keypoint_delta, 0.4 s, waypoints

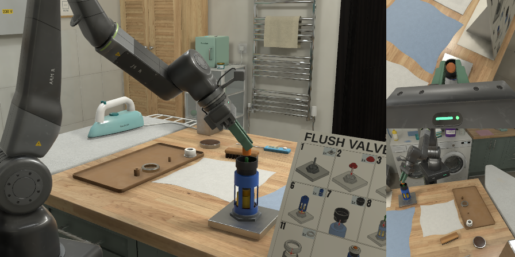R 126 325 1065, 61 79 -6, -10 0 -100, 20. Base. Camera 1395, 0 26 97, 100 1 0

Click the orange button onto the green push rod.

R500520500499500490501500510 B500500500
